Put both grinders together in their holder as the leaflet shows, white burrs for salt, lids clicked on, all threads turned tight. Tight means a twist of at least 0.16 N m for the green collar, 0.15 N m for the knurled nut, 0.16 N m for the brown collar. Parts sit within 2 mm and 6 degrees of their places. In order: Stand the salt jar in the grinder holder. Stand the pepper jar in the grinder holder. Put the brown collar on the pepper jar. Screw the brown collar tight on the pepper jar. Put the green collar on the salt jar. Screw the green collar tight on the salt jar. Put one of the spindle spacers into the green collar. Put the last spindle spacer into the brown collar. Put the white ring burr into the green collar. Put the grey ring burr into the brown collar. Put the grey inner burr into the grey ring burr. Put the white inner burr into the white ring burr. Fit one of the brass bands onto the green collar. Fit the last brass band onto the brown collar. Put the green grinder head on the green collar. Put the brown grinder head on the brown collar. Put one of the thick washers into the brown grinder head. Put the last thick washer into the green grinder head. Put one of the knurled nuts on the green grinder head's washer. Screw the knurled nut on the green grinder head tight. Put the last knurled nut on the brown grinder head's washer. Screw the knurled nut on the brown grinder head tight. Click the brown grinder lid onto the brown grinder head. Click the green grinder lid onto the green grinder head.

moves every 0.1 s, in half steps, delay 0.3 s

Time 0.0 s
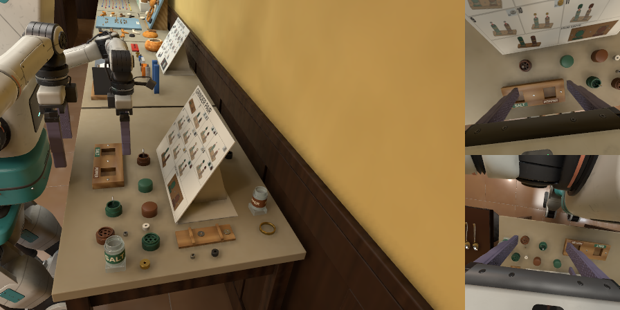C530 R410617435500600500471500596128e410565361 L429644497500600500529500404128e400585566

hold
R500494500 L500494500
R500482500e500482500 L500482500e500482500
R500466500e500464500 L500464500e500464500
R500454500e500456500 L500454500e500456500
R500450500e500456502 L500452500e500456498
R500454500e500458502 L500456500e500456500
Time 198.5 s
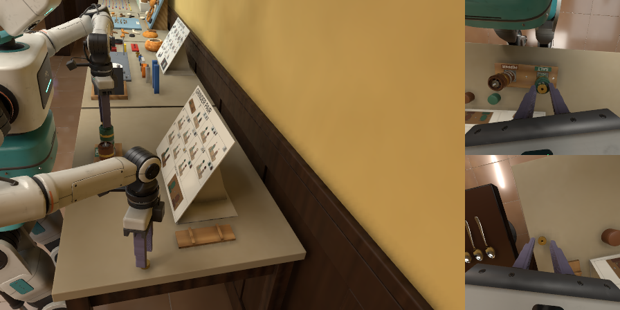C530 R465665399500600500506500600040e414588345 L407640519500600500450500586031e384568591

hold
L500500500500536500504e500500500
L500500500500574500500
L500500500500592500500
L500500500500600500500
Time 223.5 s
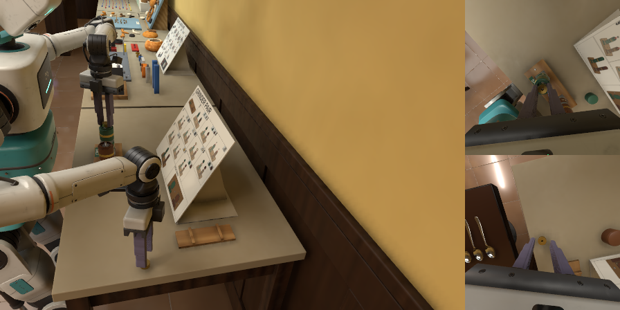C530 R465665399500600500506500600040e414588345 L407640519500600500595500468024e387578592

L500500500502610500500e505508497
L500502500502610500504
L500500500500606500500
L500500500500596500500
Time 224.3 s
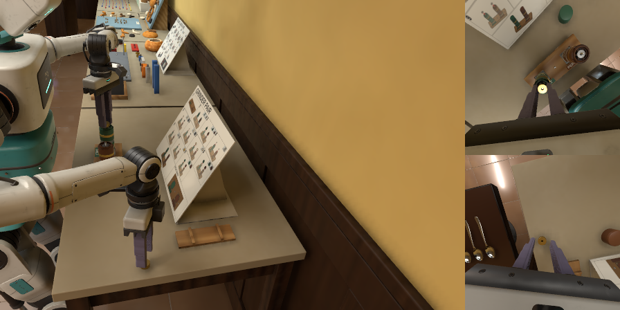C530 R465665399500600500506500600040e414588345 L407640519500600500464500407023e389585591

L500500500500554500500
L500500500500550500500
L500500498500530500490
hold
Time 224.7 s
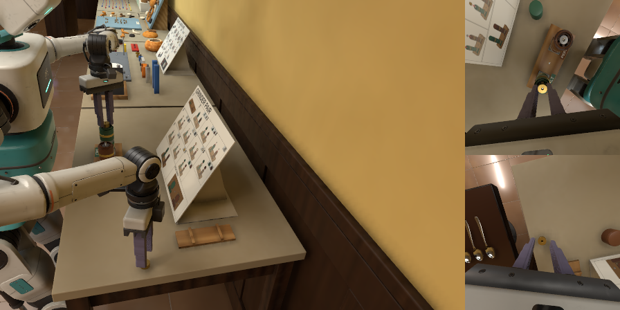C530 R465665399500600500506500600040e414587345 L407640519500600500430500429024e389586591

hold
hold
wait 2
L498500500498502500510
L498500500498502500509
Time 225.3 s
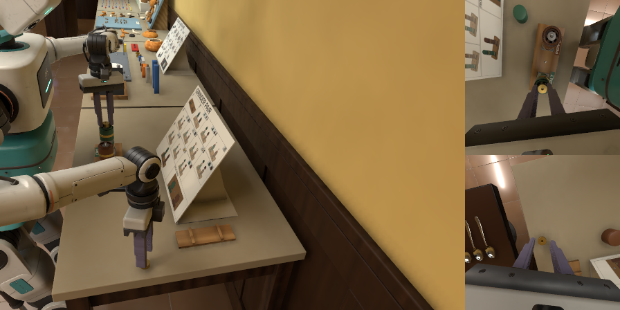C530 R465665399500600500506500600040e414587345 L407640519500600500418500443024e390587591

L500500500500500500500
hold
hold
hold
L500500500500480500500
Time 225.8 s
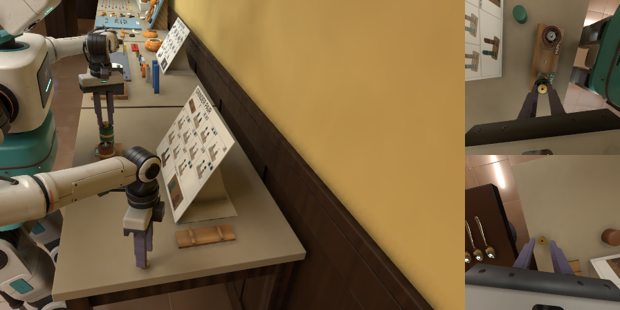C530 R465665399500600500506500600040e414587345 L407640519501600500418500443024e389587591

L500500500500444500500e497488503
L500500500500414500500
L500500500500398500500
L500500500500392500500
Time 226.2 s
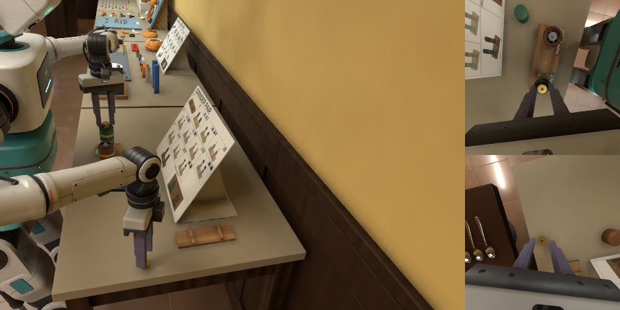C530 R465665399500600500506500600040e414587345 L407640519501600500422500438033e389587591

L500500500500390500500e497482503
L500500500498394500500
L500500500498400500500
L500500500500426500482
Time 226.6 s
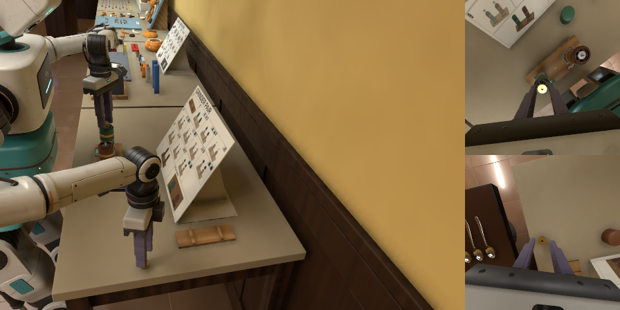C530 R465665399500600500506500600040e414588345 L407640519501600500484501401033e389584591

L500500500500464500500
hold
L500500500500498500500
hold
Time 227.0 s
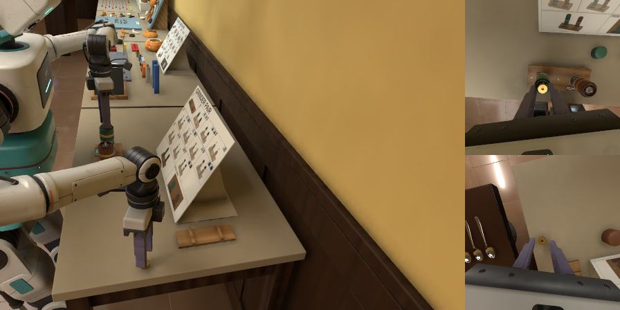C530 R465665399500600500506500600040e414587345 L407640519500600500553500415033e388582592

hold
hold
hold
L500500500500522500500
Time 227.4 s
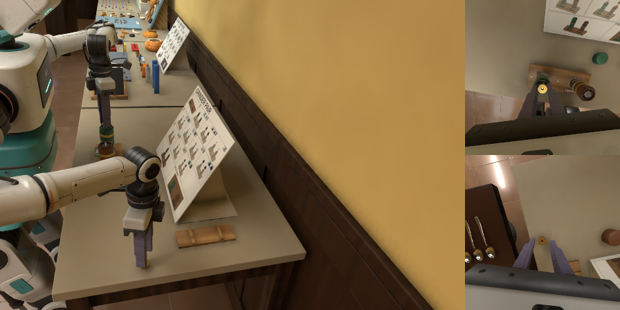C530 R465665399500600500506500600040e414587345 L407640519500600500557500418024e388582592

L500500500500544500500e499502502
L500500500500552500500
L500500500500552500500
L500500500500552500500
L500500500500550500500
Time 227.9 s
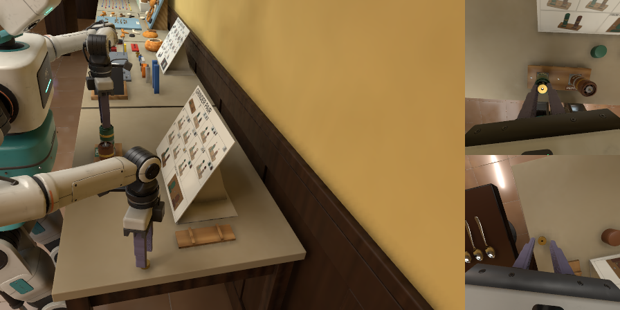C530 R465665399500600500506500600040e414588345 L407640519500600500543500410024e388582592

L500500500500550500500
L500500500500550500500
L500500500500532500500
hold
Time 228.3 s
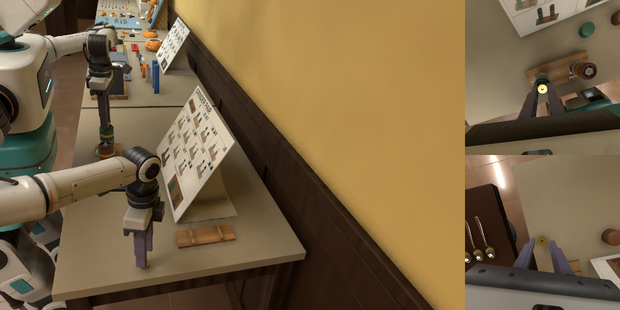C530 R465665399500600500506500600040e414588345 L407640519500600500506500400023e388584592

hold
hold
hold
hold
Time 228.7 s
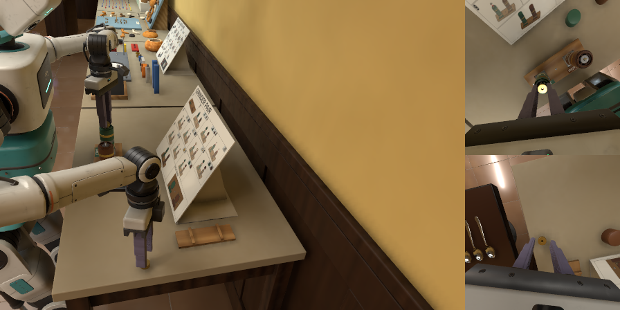C530 R465665399500600500506500600040e414588345 L407640519500600500483500401023e389585592

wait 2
L500500500500518500500e500492498
L500500500500532500500
L500500500500528500500
L500500500500518500500
L500500498500510500500
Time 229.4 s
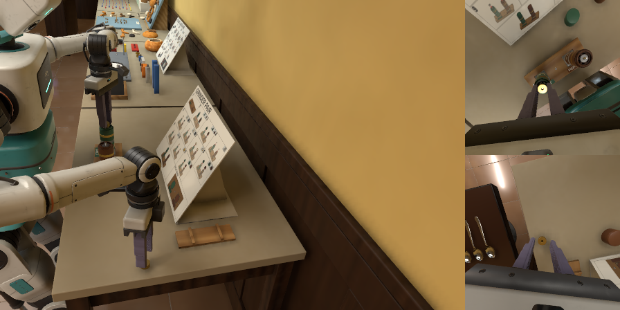C530 R465665399500600500506500600040e414588345 L407640519500600500478500403023e389584592

hold
hold
R500514500
R501526498
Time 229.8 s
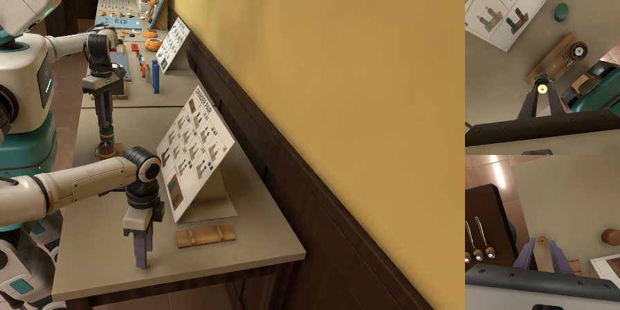C530 R465665399500600500506500600040e414588345 L407640519500600500464500407024e389585591

R501528498
R501522498500500500478 L500500500500502500510
R500512500
hold
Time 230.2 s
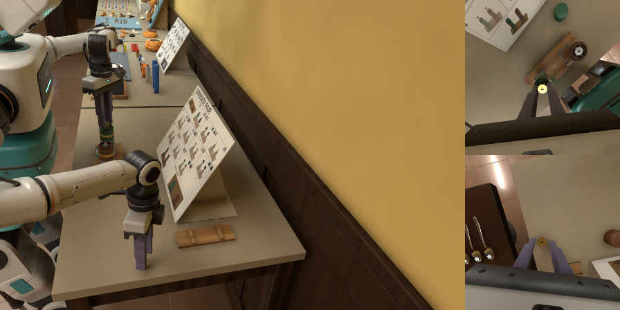C530 R465668399500600500506500600040e415588345 L407640519500600500464500407024e389584591

hold
hold
hold
R500498500 L500498500
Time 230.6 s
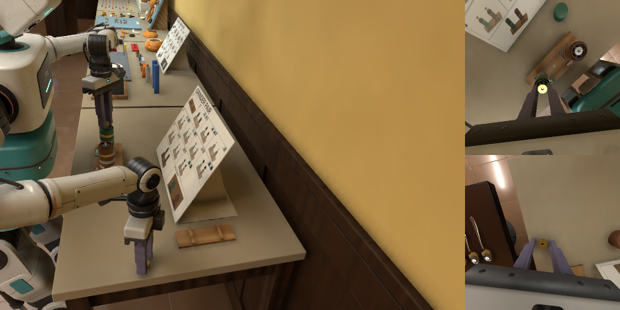C530 R465671399500600500506500600028e415588346 L407640519500600500464500407025e389584591

R497490505500498500500 L500490502500498500500
R493480514500492500500 L499482504500494500500
R481470538500480500500 L499478513500480500500
R466460564500468500500 L500478525500466500500
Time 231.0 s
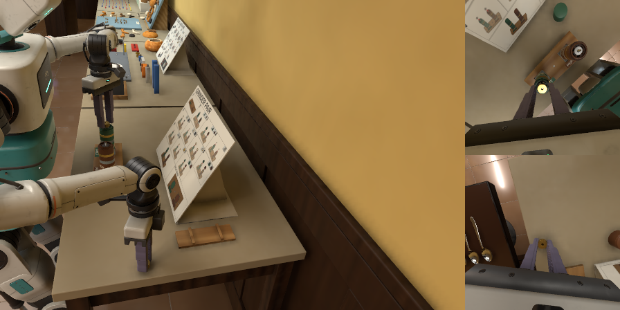C530 R465671399500600500506500600023e415588346 L407640519500600500463500407034e389584591

R455458585500458500500 L501484537500450500500
R446458600500452502500 L500492543500440500500
R444460605500448502500e563470546 L501496545500436500500
R443460603500448502500e568462559 L501496545500434500500
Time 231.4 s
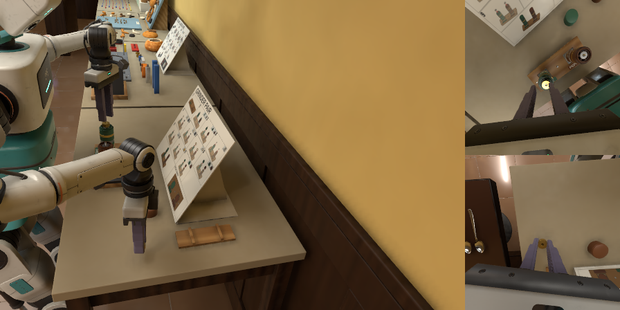C530 R460664410500600500487500599023e417587347 L407635523500600500482500402034e386582593

R443458603502448501500e567458570 L499494546500434500500
R444460605502448501500e568460582 L499494546500436500500
R444460605502448501500e565464597 L501494547500436502500
R442458605500448502500e560460607 L501496547500434502500
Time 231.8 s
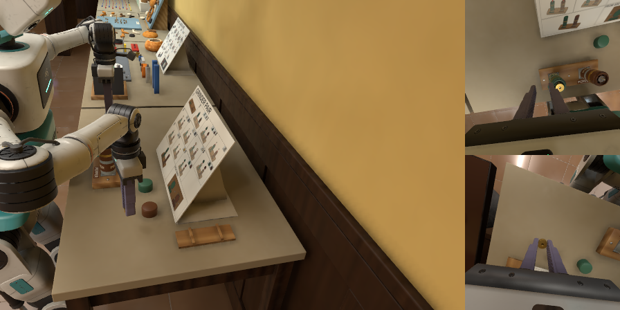C530 R447654432500600499449501586023e431581358 L407634533500600500532500405034e376582599

R444458605502448501500e547460616 L501496545502434500500
R444458607502448501500e536460621 L501494545502436500500
R444460607502448501500 L501494545500436500500
R446462604502448501500 L501496545500434500500
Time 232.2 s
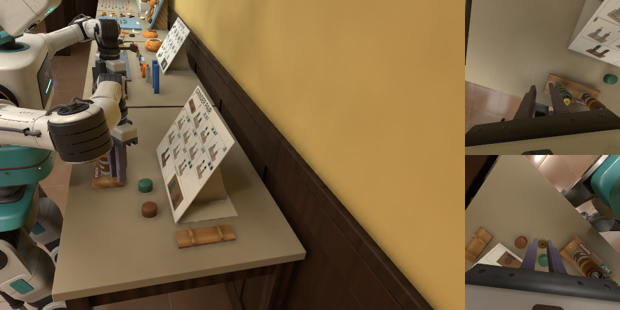C530 R434645455500600499419501559023e446571379 L407633544499600500574500433034e365582603

R452468590502456501500 L501496545500434500500
R462478571502464500500 L499494546500436500500
R473490548502476500500 L500494543502438500500
R484500529502486501500e496494532 L501496539502444500500e471496501
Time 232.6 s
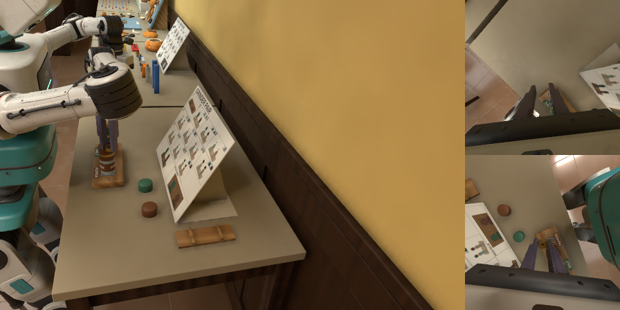C530 R422637478500600499403500523023e452564407 L407632554500600500598500478034e357582605

R494502516502492501500e497496513 L501496531500458500500
L501496520500472500500
L500500508502486500500
R500500500 L500500502
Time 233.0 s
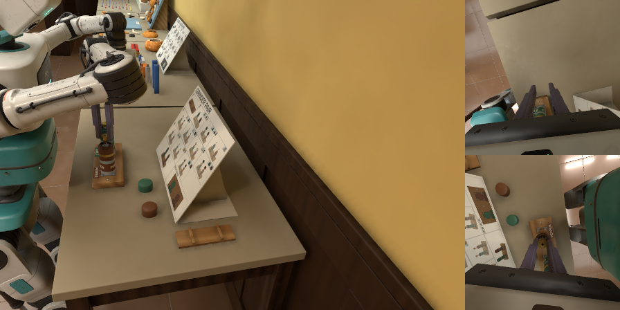C530 R416635488500600500400500506023e451562421 L407631563500600500597500523034e350582606

hold
hold
hold
R500502500
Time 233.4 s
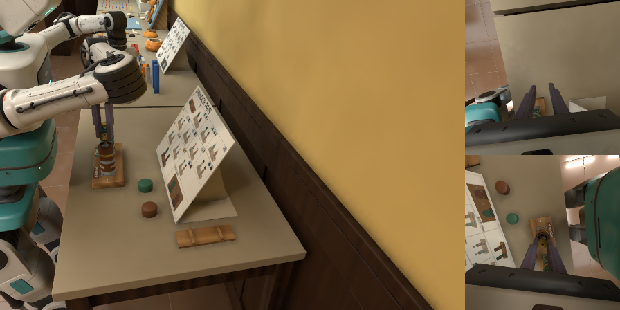C530 R416635488500600500400500506023e451562421 L407630565500600500595500532034e348582606

R500504498
R500508498
R502510500
R500510500
R500510500
R500510500
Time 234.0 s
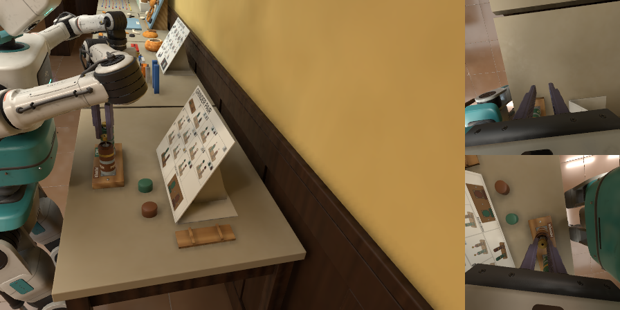C530 R416636488500600500400500506023e451563422 L407630565500600500595500532034e348582606

R500510500
R500512500
R500510500
R500500500
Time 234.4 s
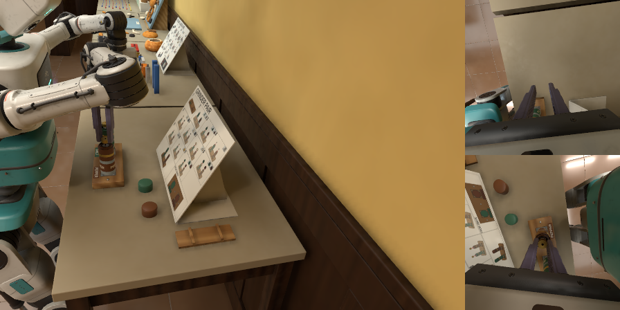C530 R416638488500600500400500506023e452564422 L407630565500600500595500532034e348582606

hold
hold
hold
hold
hold
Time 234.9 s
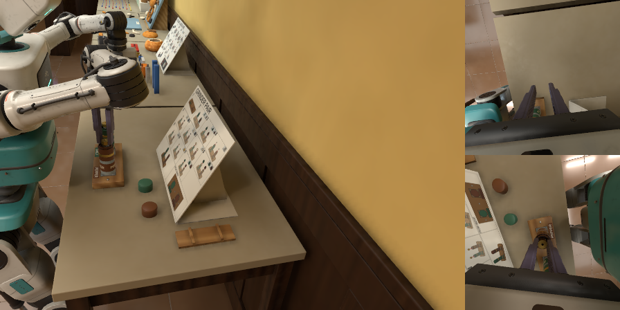C530 R416640488500600500400500506023e452564422 L407630565500600500595500532034e348582606

R500500500500506500500
R500500500498538500500
R500500500498572500500
R500500500498594500500e490474500
R498500499500604500500
R498500500500608500500
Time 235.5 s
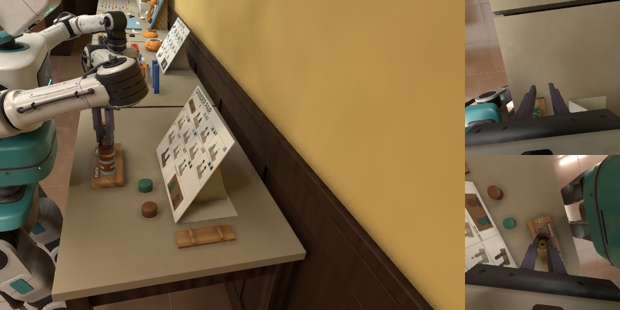C530 R416640488500600500404500526023e452564422 L407630565500600500595500532034e348582606

R498500500498610500500e486468503
R498500500498610500500
R498500500500610500500
R500500500500610500500e483468498
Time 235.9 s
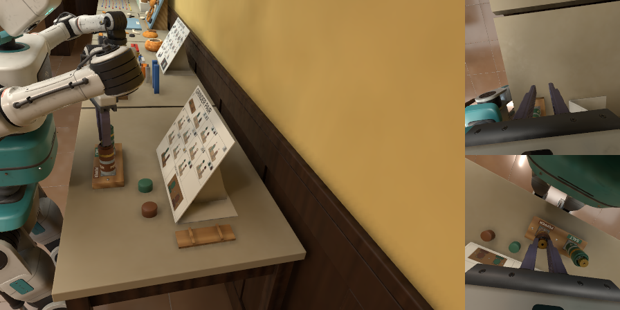C530 R416640488500600500452500588023e449558422 L407630565500600500595500532034e348583606

R500500500500610500500
R500500502500610500500
R500500502500610500500e476462504
R500500502500610500500
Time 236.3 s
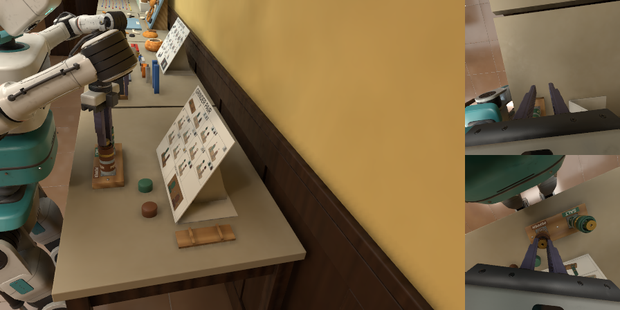C530 R416640488499600500534500594023e446551423 L407630565500600500595500532034e348582606

R500500502500610500500
R500500500500610500500e467462506
R500500500502608500500
R500500500500608500500
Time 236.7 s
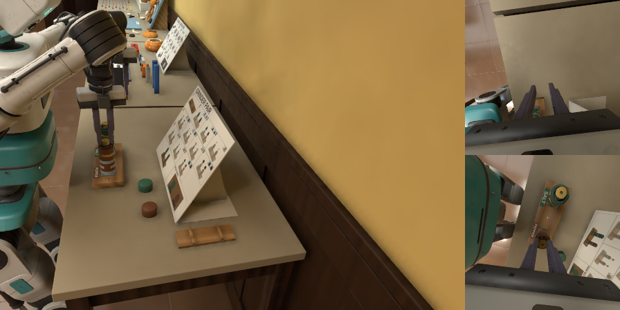C530 R416640488500600500593500536023e441543423 L407630565500600500595500532034e348582606

R502500501500610500500e456460515
R502500500500610500500
R502500500500610500500
R502500500500610498500
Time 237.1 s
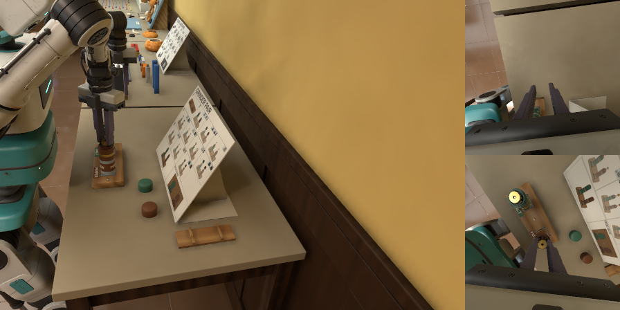C530 R416640488500600500589501454023e433535425 L407630565500600500595500532034e348583606

R500500500500610498500
R500502500500608500500
R502502500500608500500e457480519
R502500500500610500500e480492511
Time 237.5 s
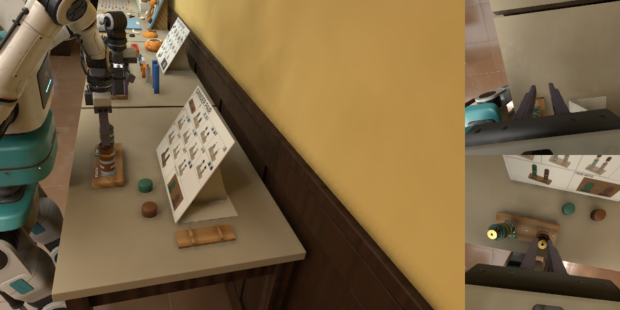C530 R417640488500600500524500403023e422527428 L407630565500600500595500532034e348582606

R500502500500608500500e491496506
R500502498500602500500
R500502498500590500510
R500502500500556500500
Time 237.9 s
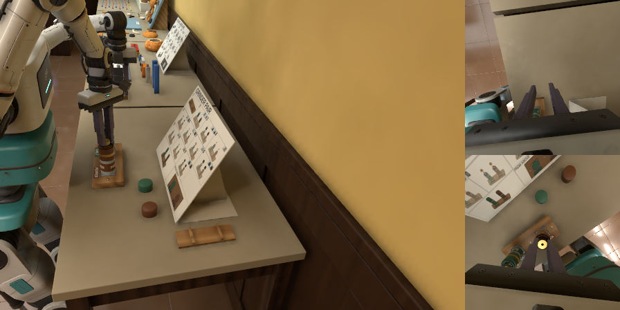C530 R417640488500600500443500418023e414522432 L407630565500600500595500532034e348582606

R500502500500520500500
hold
hold
hold
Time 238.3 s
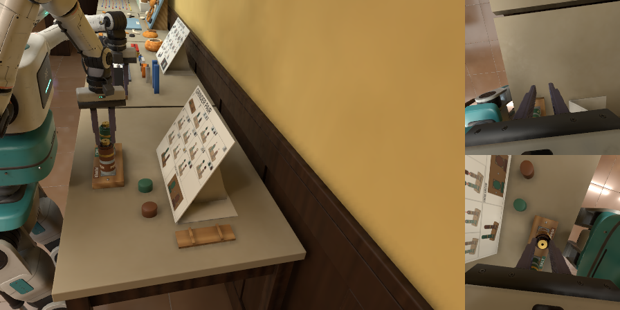C530 R416640488500600500409500459033e407520435 L407630565500600500595500532034e348582606

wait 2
R500500500500462500500e526508489
R500498500500422500500
R502498500500402500500
R500500500500392498500
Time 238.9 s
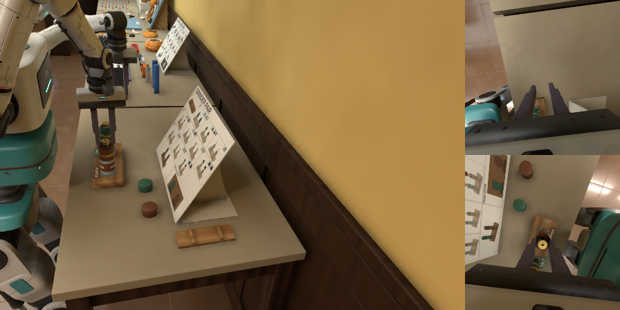C530 R416640488500600500411500455033e407520435 L407630565500600500595500532034e348582606

R500500500500388498500
R500500500500388500500
R500500500500388500500
R500500500500388500500
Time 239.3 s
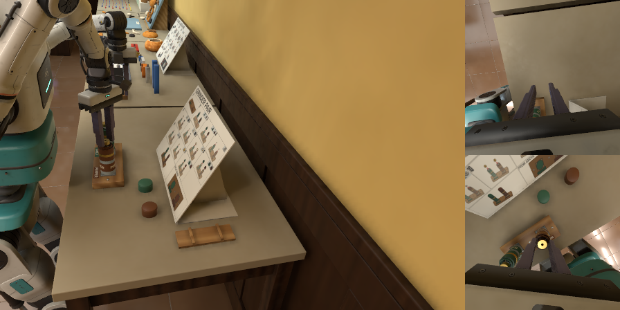C530 R416640488501600500468500405033e418524430 L407630565500600500595500532034e348582606

R500500500500390500500
R500500502500390500500
R500502500500388500500
R500502500500388500500e533538492
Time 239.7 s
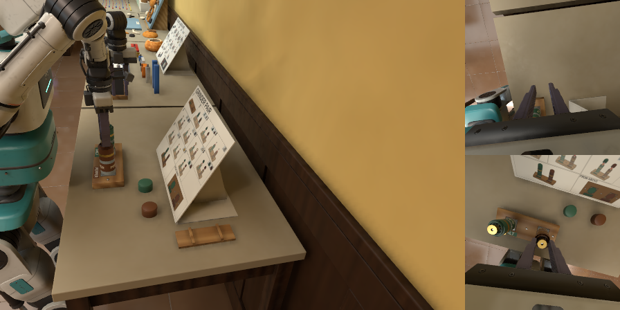C530 R416640488500600501552500414033e431532426 L407630565500600500595500532034e348582606

R498500500500388500500
R498500500500388500500
R500500500500388500500
R500500500500388500500e520532497
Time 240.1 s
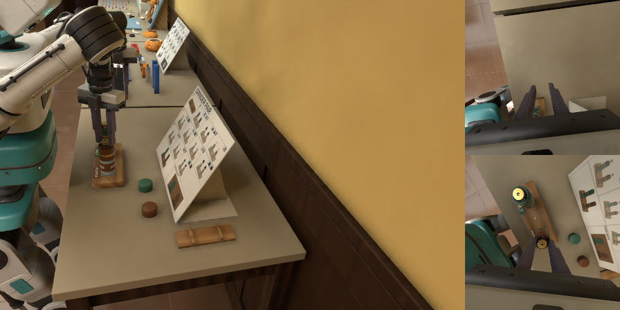C530 R417640488500600501599500484033e439542423 L407630565500600500595500532034e348582606

R500500500500388500500
R500500500500388500500
R500500500500388500500
R500500500500388500500e511526503
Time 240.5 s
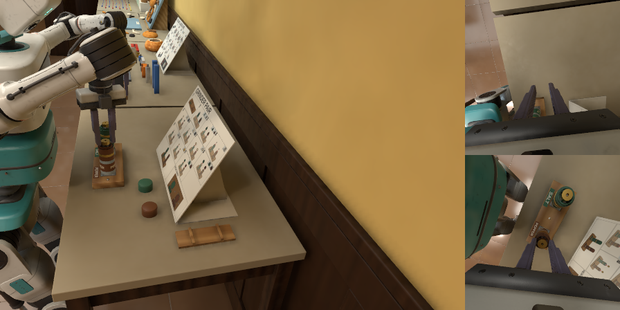C530 R416640488500600501576500565033e445550422 L407630565500600500595500532034e348582606

R500500500500388500500
R500500500500388498500
R500500502500388498500
R500500500500390500500e506522507
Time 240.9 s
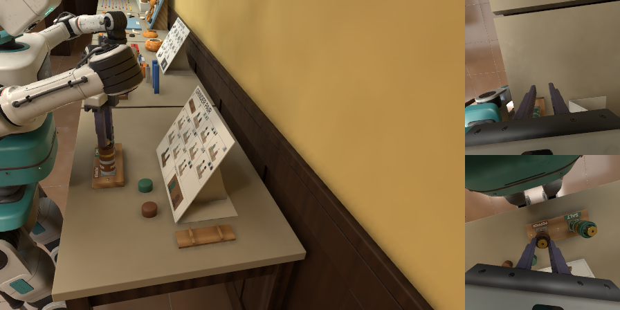C530 R416640488499600500500500600033e449557422 L407630565500600500595500532034e348582606

R500500500500396500500
R500500500500408500483
R500500500500442500500
R500500500500478500500
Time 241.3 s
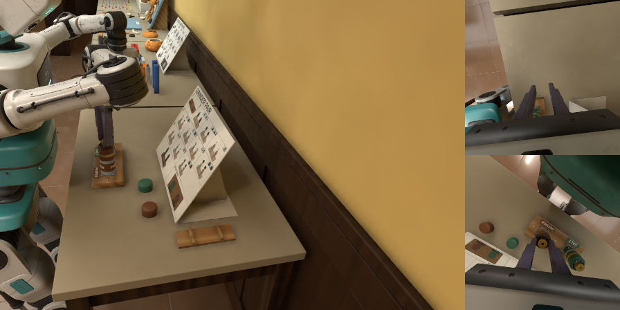C530 R417639488500600500425500566033e452564422 L407630565500600500595500532034e348582606

hold
hold
hold
hold
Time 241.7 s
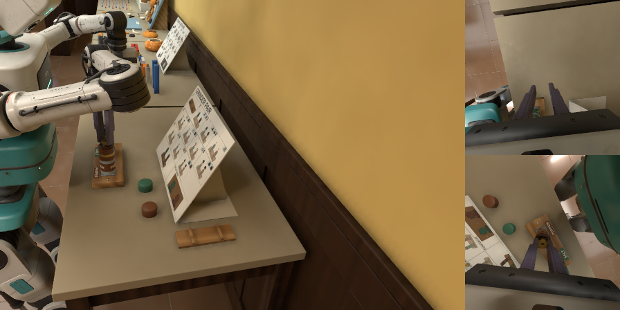C530 R416639488500600500406500535023e453567422 L407630565500600500595500532034e348582606

R500502500498538500504
R500502500498578500500e492478502
R500502500500598500500
R500502498500608500500
R500502500500612500500
R500502500500612500500e487468499
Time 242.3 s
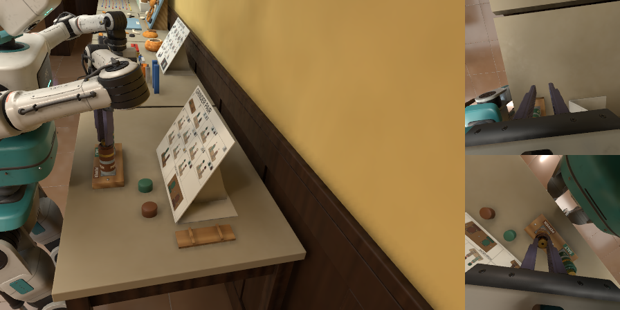C530 R416639488499600499420500561023e452565423 L407630565500600500595500532034e348582606

R500502500500610500500
R498502500500610500500
R498502500500612500500e484468502
R498502500500612500500
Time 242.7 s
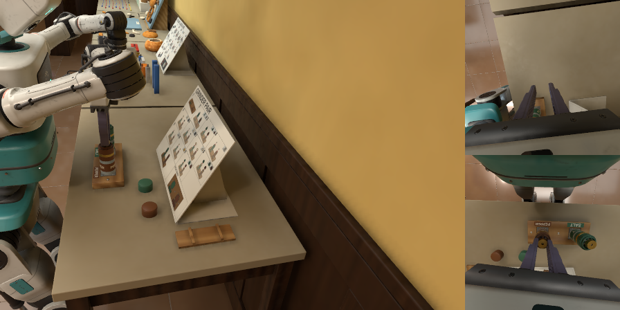C530 R416639488499600500493500600023e450559422 L407630565500600500595500532034e348582606

R500502500500612500500
R500502500500612500500e478464503
R500502502500610500500
R499502502500610500500e473462507
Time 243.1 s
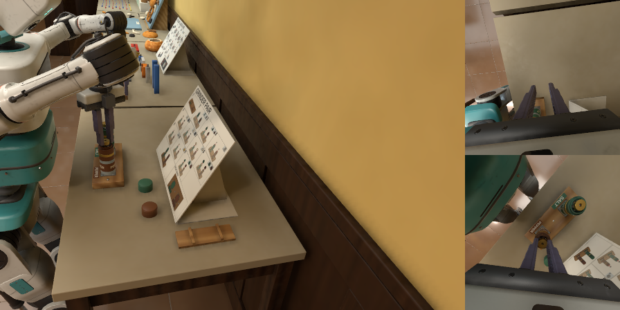C530 R416639488500600500571500571023e446552422 L407630565500600500595500532034e348582606

R500502502500612500500
R500502502500612500500
R500502502502612500500e463458509
R500502502502612500500
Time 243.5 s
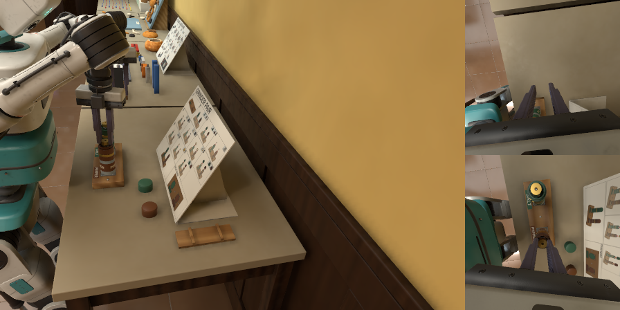C530 R416639488500600500600500493023e441544423 L407630565500600500595500532034e348582606

R500502502500610500500
R500502502500610500500
R500502502500612500500
R500502500500612498500e444462522
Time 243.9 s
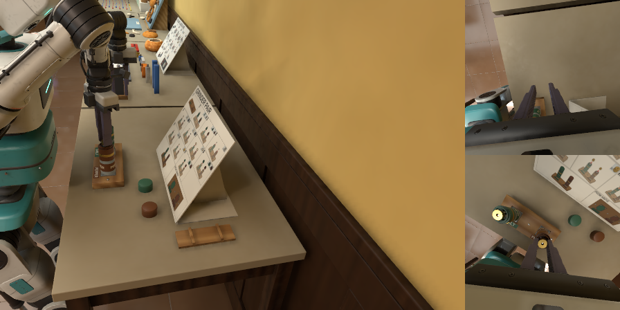C530 R416640488500600501559500419023e433535425 L407630565500600500595500532034e348582606

R502502500500610498500
R502502500500610500500
R502502500500604500500
R500502500498590500510
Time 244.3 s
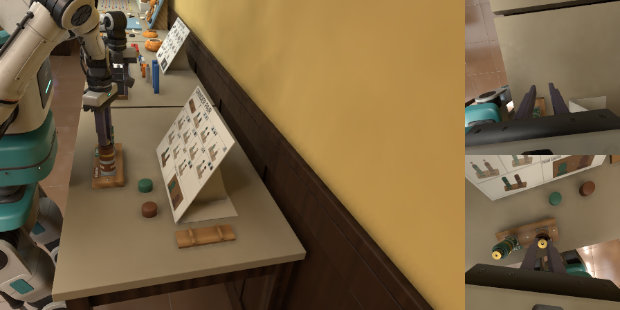C530 R416640488500600500477500403023e423527428 L407630565500600500595500532034e348582606

R500502500498556500500
R500502500500520498500
hold
hold
